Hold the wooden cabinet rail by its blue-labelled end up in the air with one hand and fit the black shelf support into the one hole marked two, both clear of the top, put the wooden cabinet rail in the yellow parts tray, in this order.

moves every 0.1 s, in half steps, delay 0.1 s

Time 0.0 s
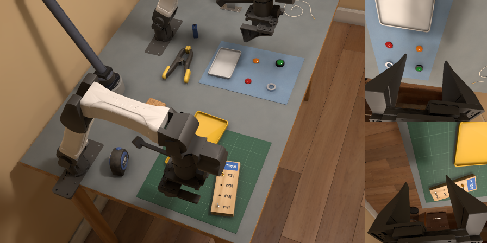C552 R461744384500600502542499591075 L522746518499600499542501591075

hold
R511500498502486492500
R526500492505464478500
R540502488506442465500
R551506486507424457500
R552504485508414454500
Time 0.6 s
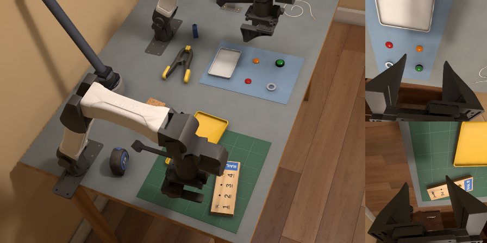C552 R462745384504600503533495594075 L522746518499600499542501591075

R557502484507408450500
R557508484508404451500
R554524488512404453500
R556526487512402453500
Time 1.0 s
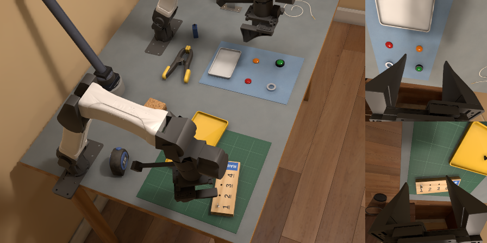C552 R468747382518598512497489599075 L522746518499600499542501591075

R562518485511402452500
R557516489512402453500
R549518494515402457500
R544518497516402458500
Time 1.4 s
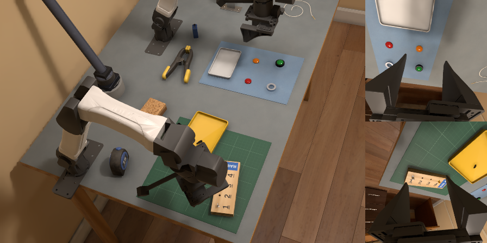C552 R473749380527593525459488590075 L522746518499600499542501591075

R539514501517402457500
R538512499517404457500
R541514497516408456500
R549520491513416458500
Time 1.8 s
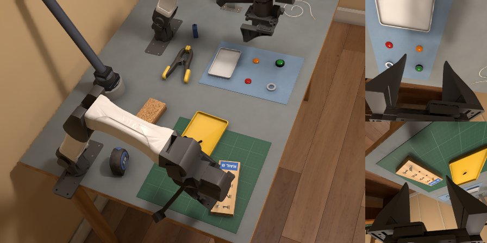C552 R478751379529587540426493567075 L522746518499600499542501591075

R556528487511428462500
R556536487510442467500
R550542489509458477500
R538544492508472487500
